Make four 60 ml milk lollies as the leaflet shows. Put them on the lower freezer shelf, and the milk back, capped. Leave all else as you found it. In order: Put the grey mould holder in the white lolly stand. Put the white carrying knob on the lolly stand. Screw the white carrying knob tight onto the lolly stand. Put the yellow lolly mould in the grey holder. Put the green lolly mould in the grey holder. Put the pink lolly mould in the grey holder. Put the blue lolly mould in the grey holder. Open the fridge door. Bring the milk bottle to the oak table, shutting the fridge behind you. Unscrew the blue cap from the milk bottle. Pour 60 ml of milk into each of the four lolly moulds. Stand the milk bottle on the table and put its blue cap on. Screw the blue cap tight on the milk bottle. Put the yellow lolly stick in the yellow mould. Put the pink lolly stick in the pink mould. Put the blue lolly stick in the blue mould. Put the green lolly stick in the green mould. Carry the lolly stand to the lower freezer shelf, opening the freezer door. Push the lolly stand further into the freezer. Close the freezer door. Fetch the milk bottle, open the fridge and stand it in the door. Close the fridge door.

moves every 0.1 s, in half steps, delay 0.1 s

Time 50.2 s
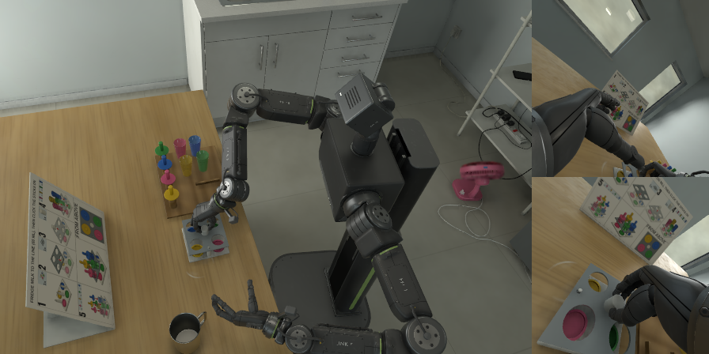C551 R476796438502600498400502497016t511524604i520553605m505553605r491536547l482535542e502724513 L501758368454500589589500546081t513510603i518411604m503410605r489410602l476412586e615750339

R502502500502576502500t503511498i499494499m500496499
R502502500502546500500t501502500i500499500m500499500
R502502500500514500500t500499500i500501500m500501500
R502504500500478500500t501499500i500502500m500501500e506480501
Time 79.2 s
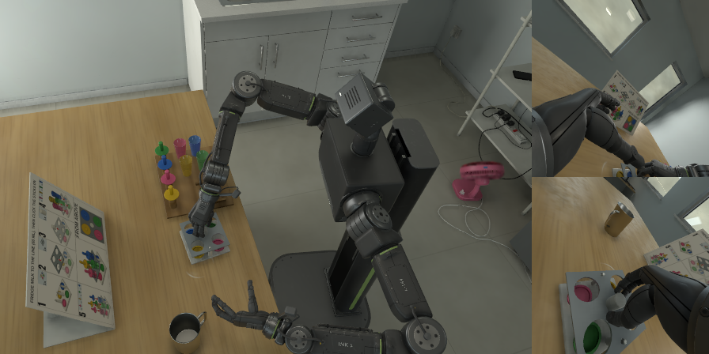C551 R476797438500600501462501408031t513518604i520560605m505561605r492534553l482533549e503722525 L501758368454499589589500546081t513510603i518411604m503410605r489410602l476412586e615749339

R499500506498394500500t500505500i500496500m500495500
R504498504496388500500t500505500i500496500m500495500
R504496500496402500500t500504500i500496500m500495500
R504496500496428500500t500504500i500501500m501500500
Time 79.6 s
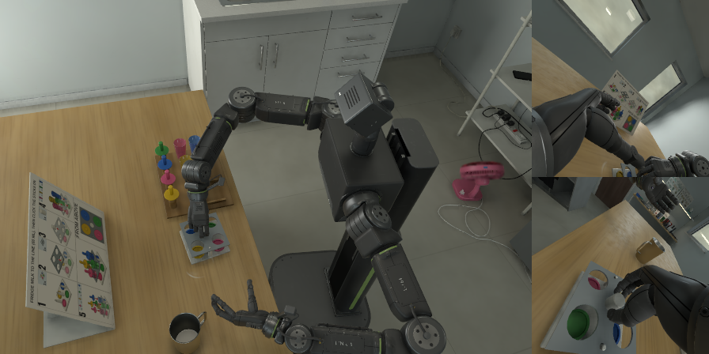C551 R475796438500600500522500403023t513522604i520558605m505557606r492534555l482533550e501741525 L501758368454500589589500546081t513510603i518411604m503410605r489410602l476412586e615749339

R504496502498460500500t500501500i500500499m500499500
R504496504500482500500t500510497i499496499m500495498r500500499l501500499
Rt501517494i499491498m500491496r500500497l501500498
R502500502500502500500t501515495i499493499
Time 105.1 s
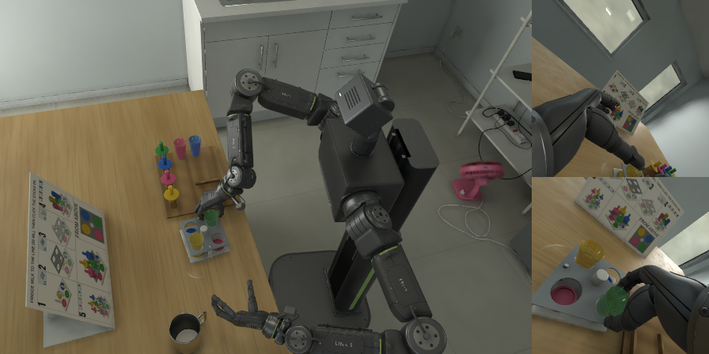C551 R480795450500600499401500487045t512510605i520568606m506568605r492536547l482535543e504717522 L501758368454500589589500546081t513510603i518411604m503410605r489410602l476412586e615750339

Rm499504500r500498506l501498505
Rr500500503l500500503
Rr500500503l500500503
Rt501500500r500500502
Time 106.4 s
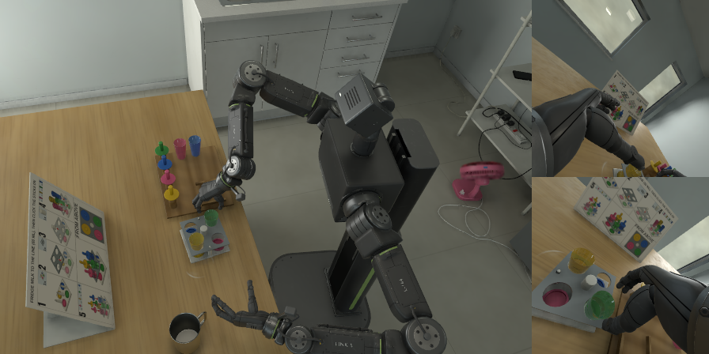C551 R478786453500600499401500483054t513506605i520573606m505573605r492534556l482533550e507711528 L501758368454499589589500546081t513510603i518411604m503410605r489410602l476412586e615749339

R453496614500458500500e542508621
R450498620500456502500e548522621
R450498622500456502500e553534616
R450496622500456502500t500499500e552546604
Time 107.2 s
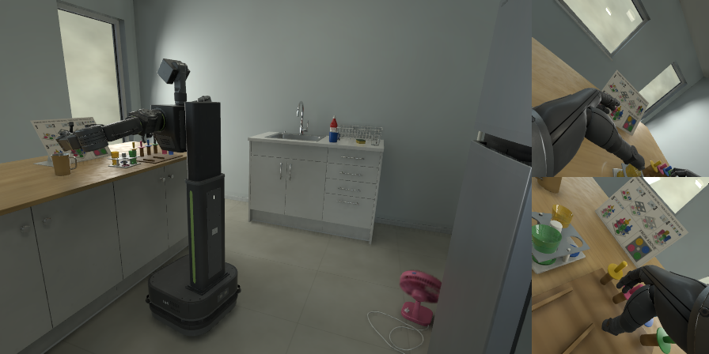C515 R309583764501600499400500495055t513505605i520573606m505573605r492534556l482533551e405521781 L263556638519500598598500481081t513510603i518411604m503410605r489410602l476412586e334547544

R536498626501454502500
R534498623503454501500
R534498619503454501500
R530498602501460502500
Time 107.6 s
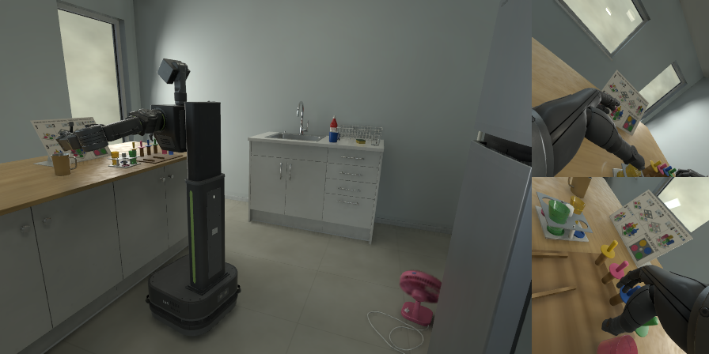C515 R314582784500600499404500471055t513505605i520573606m505573605r492534556l482533551e408527782 L263556638519500598598500481081t513510603i518411604m503410605r489410602l476412586e334547544

R524500577501470502500
R514498548501482502500e479504497
R507498522
R504498507502496499500
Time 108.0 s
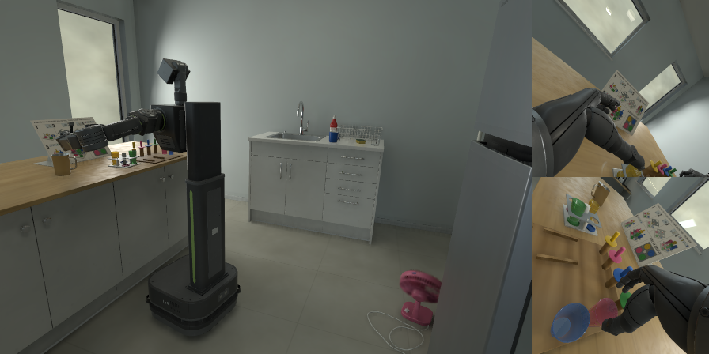C515 R318582799499600499412499453056t513505605i520573606m505574605r492534556l482533551e405531782 L263556639519500598598500481081t513510603i518411604m503410605r489410602l476412586e334547544

hold
hold
hold
hold
hold
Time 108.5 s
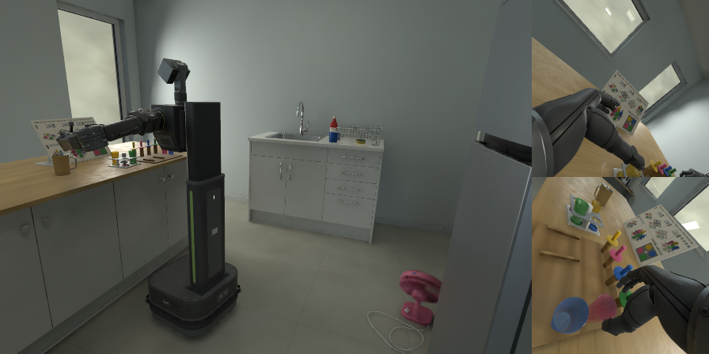C515 R319582800500600500413500451056t513505605i520573606m505574605r492534556l482533551e404530782 L263556639519500598598500481081t513510603i518411604m503410605r489410602l476412586e334547544

R501498497
hold
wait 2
R502506499
R502516499
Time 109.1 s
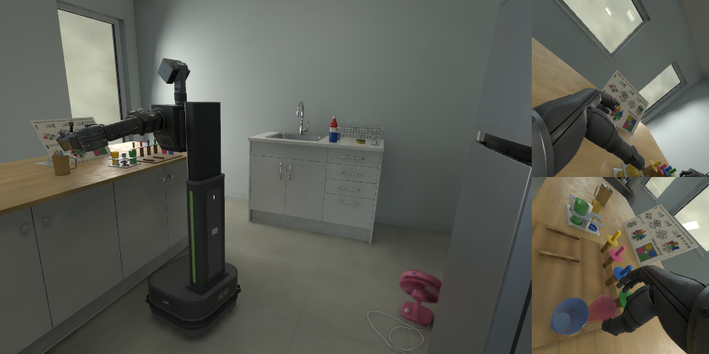C515 R318582800500600500413500451056t513505605i520573606m505574605r492534556l482533551e404530782 L263556638519500598598500481081t513510603i518411604m503410605r489410602l476412586e334547544

R502532499
R502544499t500502500i500499500m500497500
R502544499t500504500i500496500m500495500
R502538499t500504500m500495500
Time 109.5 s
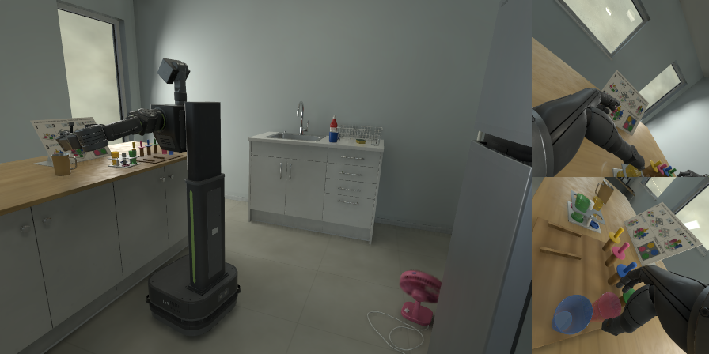C515 R318587800500600500413500451055t513506605i520573606m505573605r492534556l482533551e403532782 L263556638519500598598500481081t513510603i518411604m503410605r489410602l476412586e334547544

R502524499t500504500i500496500m500495500
R502512499t500504500i500496500m500495500
R502504499t500504500i500496500m500495500
Rt500504500i500495500m500495500
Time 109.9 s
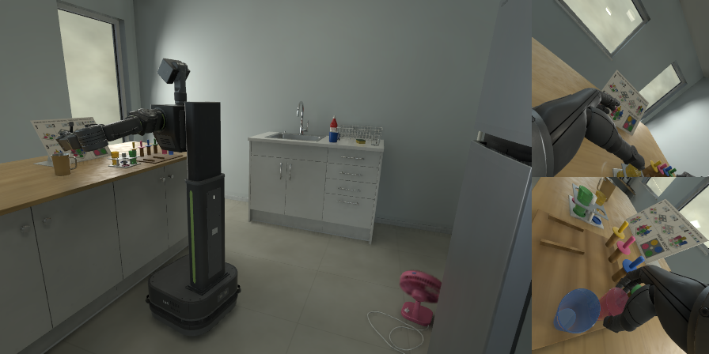C515 R318592800500600500413500451044t513510605i520568606m505566605r492534556l482533551e403535782 L263556639519500598598500481081t513510603i518411604m503410605r489410602l476412586e334547544

Rt500499500i500494500m500499500
Ri500494500
Rt500505499i499498499m500498499l500500499
Rt501512499i499498499m500495499r500500498l500500498
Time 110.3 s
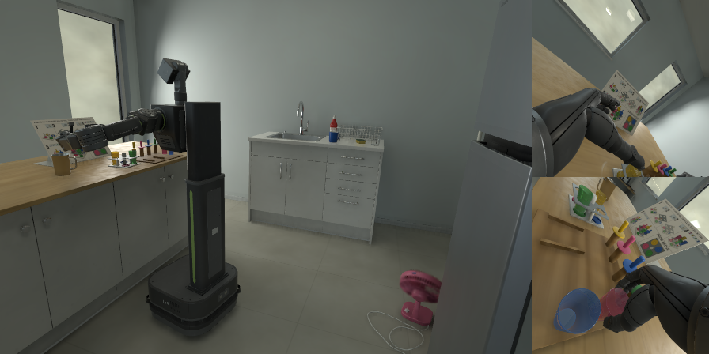C515 R318593800500600500413500451041t513510605i520563606m505564605r492534556l482533550e403535782 L263556638519500598598500481081t513510603i518411604m503410605r489410602l476412586e334547544

Rt501510499i499499499m500496499l501500498
R502496499i500496499r500500497l501500498
R502484499t500508499l501500498
R502468499r500500498
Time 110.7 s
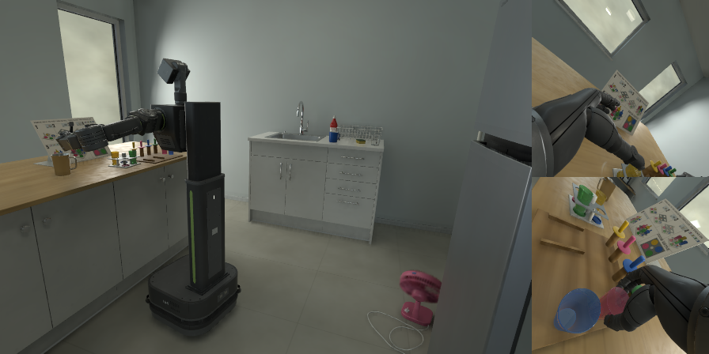C515 R318592800500600500413500451039t513512604i520564605m505564605r492533553l483533548e403535782 L263556639519500598598500481081t513510603i518411604m503410605r489410602l476412586e334547544

R502446499i499496500r500500498l500500498
R502430496e500466500
R500430488r500500498l500500498e502466499
R495440474
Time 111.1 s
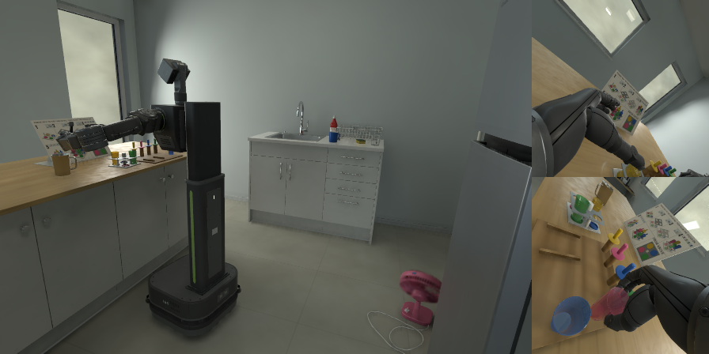C515 R318583800500600500413500451039t513512604i520564605m505563605r492533551l482533546e404532782 L263556639519500598598500481081t513510603i518411604m503410605r489410602l476412586e334547544

R488456444
R480468418m500495499r500501498l500501499
R475476395
R470478384t500510499i500495499e495476496
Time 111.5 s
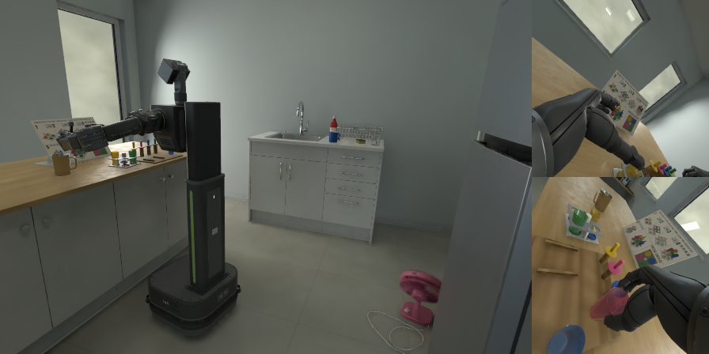C515 R315576789500600500413500451039t513512604i520564605m505563605r492534549l482533544e405527782 L263556639519500598598500481081t513510603i518411604m503410605r489410602l476412586e334547544

R469480377t500512498m500494498r500501499l500501499e484470494
R469482377i500495499
R470482376
R471482378t501512499r499501499l500501499
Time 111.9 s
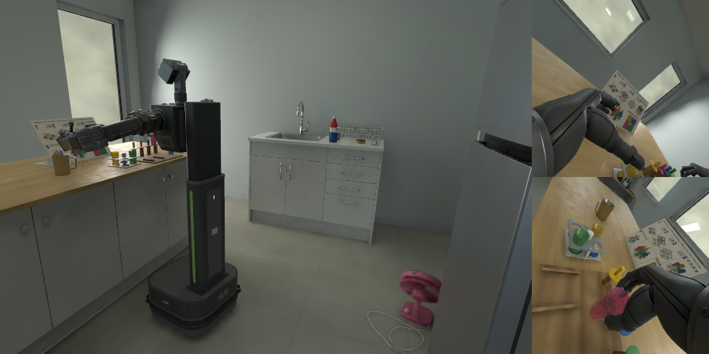C515 R309572765500600501413500451039t513512604i521564605m505563605r492535548l482534543e402521781 L263556638519500598598500481081t513510603i518411604m503410605r489410602l476412586e334547544

R471482378498502501500e454468484
R470482379e448462479
R470482379e440460474
R470482376e437460469
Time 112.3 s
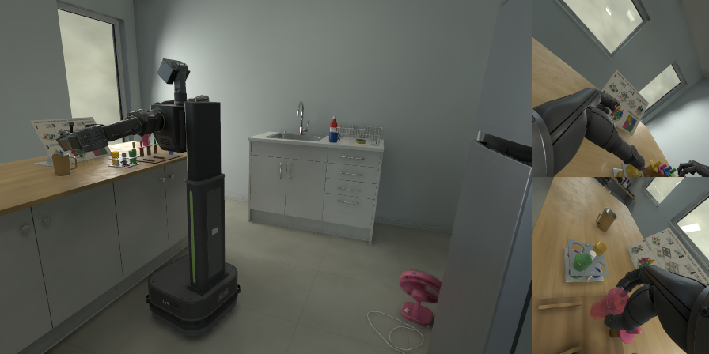C515 R303569744500600500412500452039t513512604i521564605m505563605r491536547l482535542e394515777 L263556638519500598598500481081t513510603i518411604m503410605r489410602l476412586e334547544

R470486376e430460462
R471488378e429462456
R471492378e425464451
R471496378e424468444
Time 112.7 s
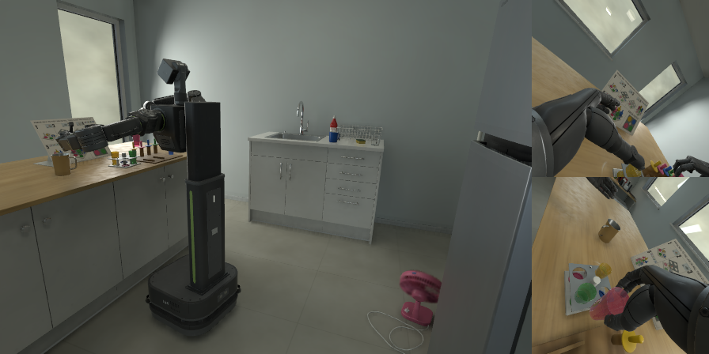C515 R298567722500600500412500452039t513512605i521564605m505563605r491536547l482535542e381508770 L263556638519500598598500481081t513510603i518411604m503410605r489410602l476412586e334547544

R472500383e425470439
R475504390e428476437
R480506413e445484448
R487508439e461492461
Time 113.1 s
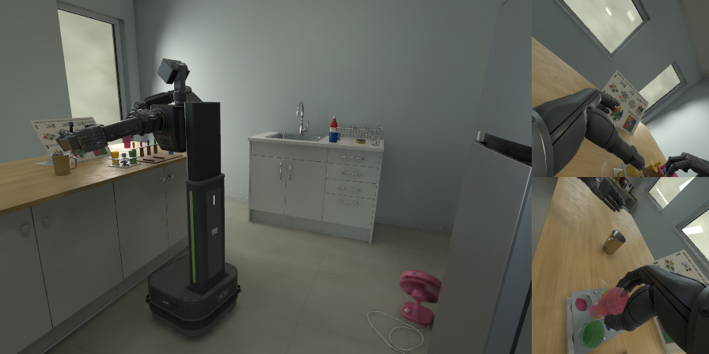C515 R293568704500600500412501452039t513512605i521564605m505563605r491536547l482535542e372503761 L263556638519500598598500481081t513510603i518411604m503410605r489410602l476412586e334547544

R495504470
R500502488
hold
hold
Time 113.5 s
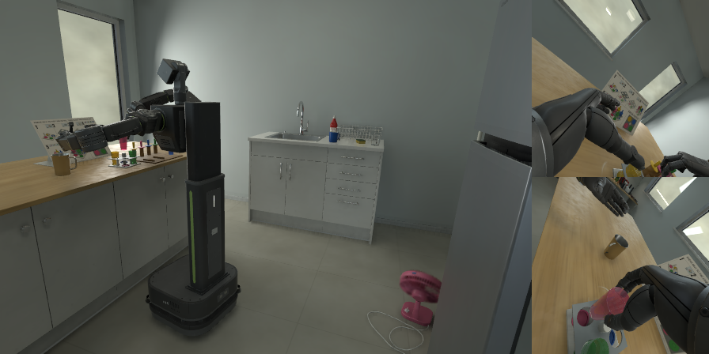C515 R292569698500600500412500452039t513512605i521564605m505563605r491536547l482535542e367502756 L263556638519500598598500481081t513510603i518411604m503410605r489410602l476412586e334547544

hold
R503506501
R506514501
R506530501501500497500
R506544501
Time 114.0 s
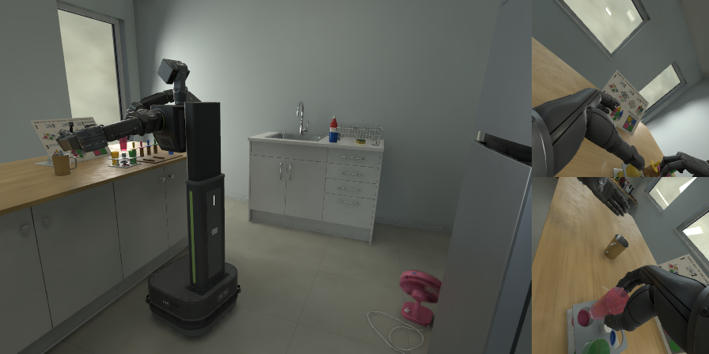C515 R292570698500600500412500452039t513512605i521564605m505563605r491536547l482535542e366503756 L263556638519500598598500481081t513510603i518411604m503410605r489410602l476412586e334547544

R504554500
R504560500
R504560500e480520491
R504558500500500500500
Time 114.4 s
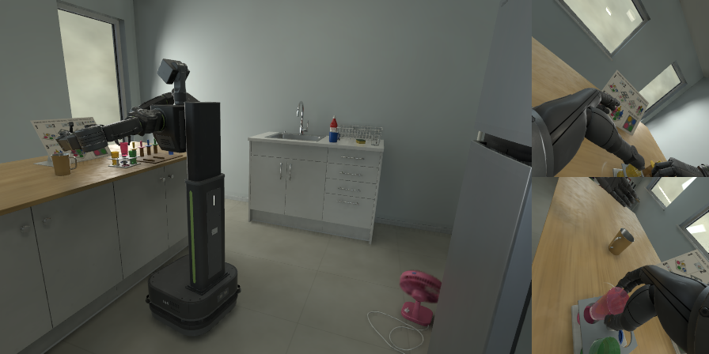C515 R292579698501600500412501452039t513512605i521564605m505563605r491536547l482535542e364506756 L263556638519500598598500481081t513510603i518411604m503410605r489410602l476412586e334547544

R504552500
R503544501
R503536501
R504526502
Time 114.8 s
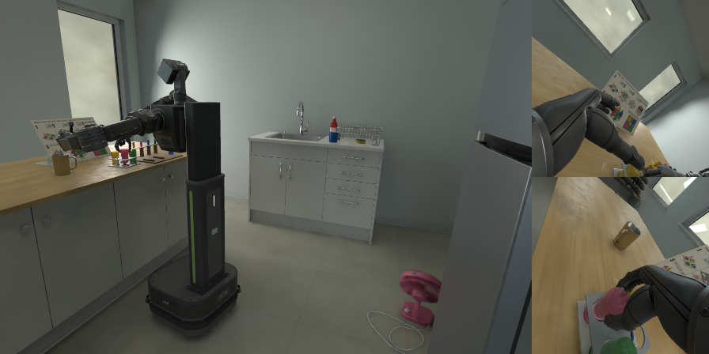C515 R292588698502600500412501452039t513512605i521564605m505563605r491536547l482535542e361510755 L263556638519500598598500481081t513510603i518411604m503410605r489410602l476412586e334547544

R504518502
R503510501t501509499i498495500m500495499r500501500
R503504501t501507499i498496500m500496500
hold
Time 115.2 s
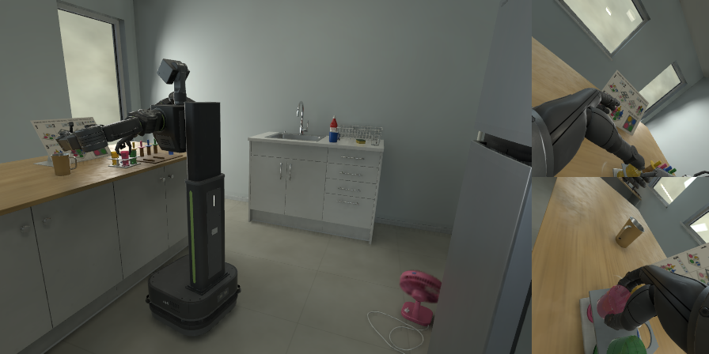C515 R292593698501600500412501452038t513513605i520564605m505563605r491536547l482535542e360513755 L263556638519500598598500481081t513510603i518411604m503410605r489410602l476412586e334547544

hold
Ri500496499l500500501
hold
hold
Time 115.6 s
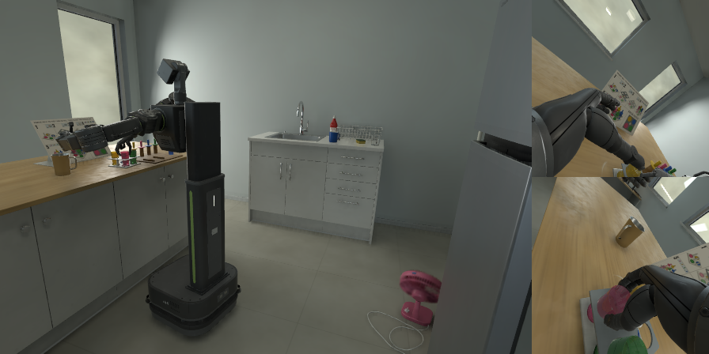C515 R292593698501600500412501452038t513512604i520564605m505562605r491536547l481535543e360513755 L263556638519500598598500481081t513510603i518411604m503410605r489410602l476412586e334547544

hold
R506498501
hold
hold
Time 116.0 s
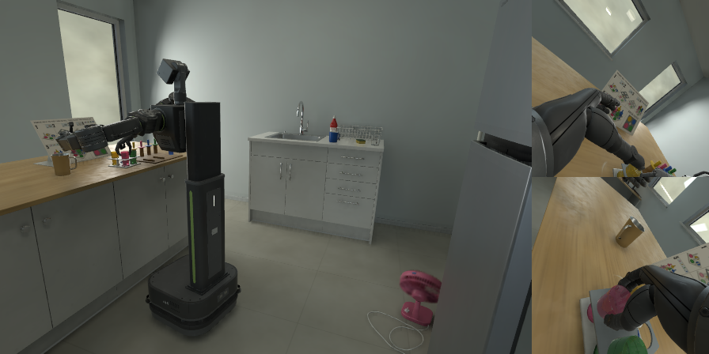C515 R292593698501600500412501452038t513513604i520564605m505562605r491536547l481535543e360513756 L263556638519500598598500481081t513510603i518411604m503410605r489410602l476412586e334547544

R503500501
hold
Rt500504500i500498500m500498500
Rt500501500i500501500m500499500
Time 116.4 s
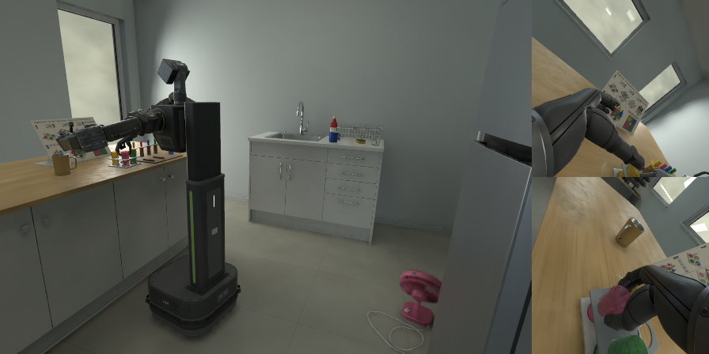C515 R292593699501600500412501452038t513513604i520564605m505562605r491536547l481535543e360513756 L263556638519500598598500481081t513510603i518411604m503410605r489410602l476412586e334547544

Rt500499500m500501500
Rt500498500i500502500m500502500
Rt500498500i500502500m500502500
Rt500497500i500503500m500503500
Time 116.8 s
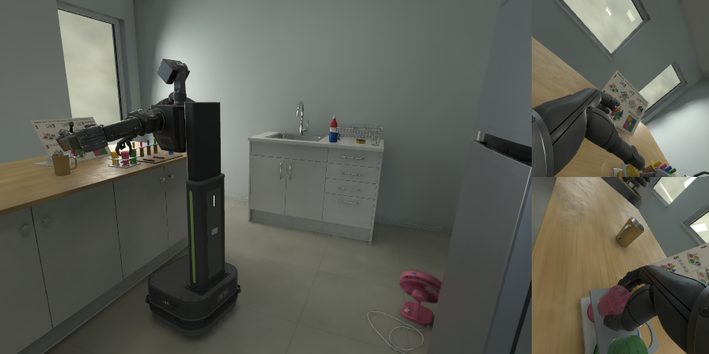C515 R292593698501600500412501452041t513511605i520566605m505564606r491536547l481535543e360513755 L263556638519500598598500481081t513510603i518411604m503410605r489410602l476412586e334547544

Rt500494500i500506500m500508500r500498502l501499502
Rt500496500r500499502l500499503
Rr500498505l501498504
Rm501502500r500500504l500500503
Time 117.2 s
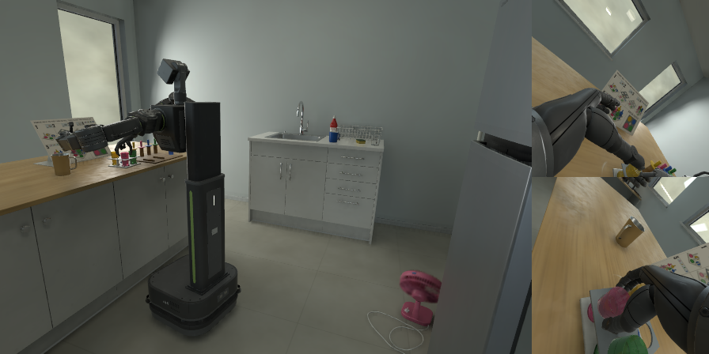C515 R292593698501600500412501452053t513506605i521572605m505572606r491535549l481534545e360513755 L263556638519500598598500481081t513510603i518411604m503410605r489410602l476412586e334547544

Ri499501500r500500502l500500501
Rt499500500r500500502l500500501
R503496501l500500501
R503494501
R503484501r500500502l501500501
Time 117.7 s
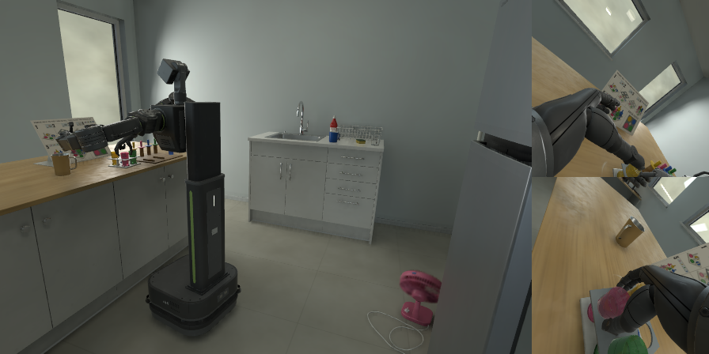C515 R292593698501600500412501452054t513506605i520573605m506573606r491534553l481534548e360513755 L263556638519500598598500481081t513510603i518411604m503410605r489410602l476412586e334547544

R503468501
R506456506
R510452515l500499501e522472508
R519460537e533478522
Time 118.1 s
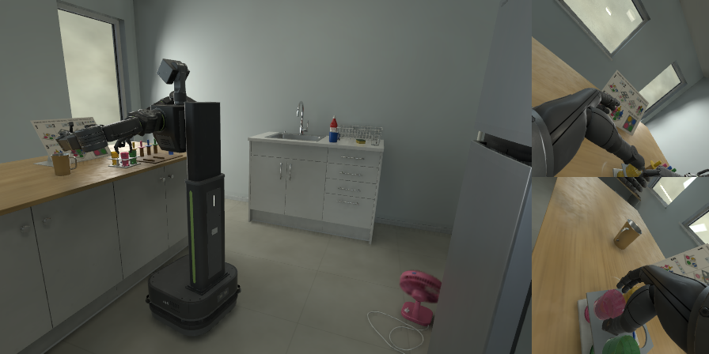C515 R292588699501600500412501452054t512506605i520573605m506573606r491534555l482534549e361510756 L263556638519500598598500481081t513510603i518411604m503410605r489410602l476412586e334547544

R530472564e550488541
R540486591e566504558
R548494607e577516564
R550498615e587524565
